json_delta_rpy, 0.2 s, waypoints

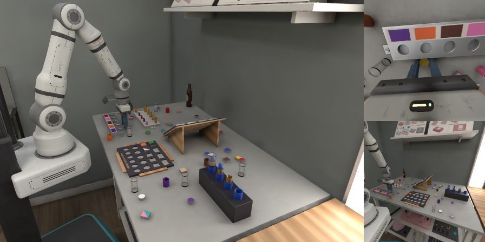R 417 19 19, 0 0 -100, 30 95 0, 27. Base. Camera -196 -1058 567, 63 66 -40, 72 -69 1

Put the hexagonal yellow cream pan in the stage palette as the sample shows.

{"arm": {"position": {"x": -0.5, "y": -0.8, "z": 13.8}, "grip": 0.21}}
